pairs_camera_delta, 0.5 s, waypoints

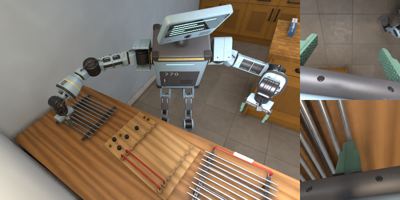R -540 162 1146, 7 70 71, -53 63 -57, 0. L 576 81 946, 7 69 72, -70 -48 53, 110. Base. Camera 1754, -8 -70 -71

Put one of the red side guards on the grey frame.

R: position x=+0 y=+1 z=+0 grip=+24 | L: position x=-1 y=+1 z=+0 rotation rx=+0.1 ry=+0.0 rz=+0.0 | base forward=+0 left=+0 turn_left=+0.0
